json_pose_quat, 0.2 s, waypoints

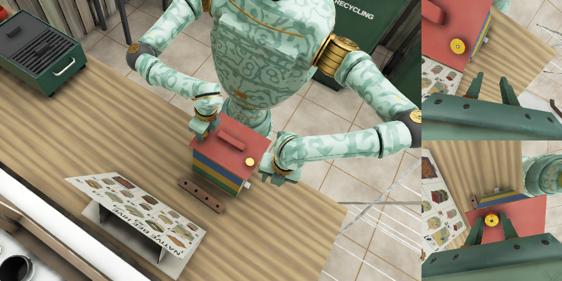R 408 -1 261, 1 1 -100, -100 0 -1, 37. L 431 264 276, 0 0 -100, -28 96 0, 37. Base. Camera 853 245 1175, -42 -21 -88, -55 83 7
{"right": {"position": [0.408, -0.001, 0.261], "rotation": [0.005, -0.706, 0.708, 0.000], "gripper": 0.037}, "left": {"position": [0.431, 0.264, 0.276], "rotation": [0.001, 0.140, -0.990, 0.001], "gripper": 0.037}, "base": [0.000, 0.000, 0.000]}

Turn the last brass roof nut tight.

{"right": {"position": [0.408, -0.001, 0.260], "rotation": [0.005, -0.726, 0.688, -0.001]}, "left": {"position": [0.432, 0.263, 0.277]}, "base": [0.000, 0.000, -0.001]}
